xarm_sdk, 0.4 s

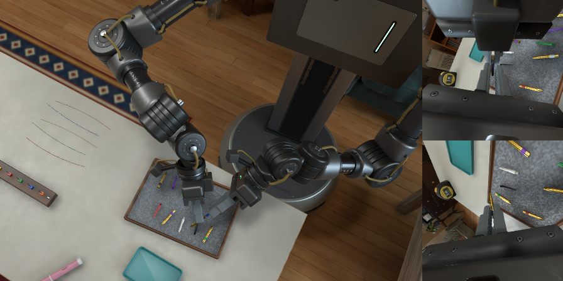R 586 -150 88, 48 39 -79, -73 -32 -60, 6. L 561 -121 103, 68 -47 -57, -69 -15 -70, 11. Camera 826 -57 1033, -42 -14 -90, -41 91 5
right.set_servo_cartesian([585.9, -150.3, 88.4, -142.7, 7.4, -60.4])
right.set_gripper_position(44)
left.set_servo_cartesian([560.9, -121.0, 103.4, -128.9, -25.2, -105.5])
left.set_gripper_position(83)

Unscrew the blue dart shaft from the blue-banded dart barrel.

right.set_servo_cartesian([586.2, -150.0, 88.2, -142.8, 7.4, -60.4])
right.set_gripper_position(1)
left.set_servo_cartesian([561.9, -121.9, 102.9, -128.1, 23.2, -142.3])
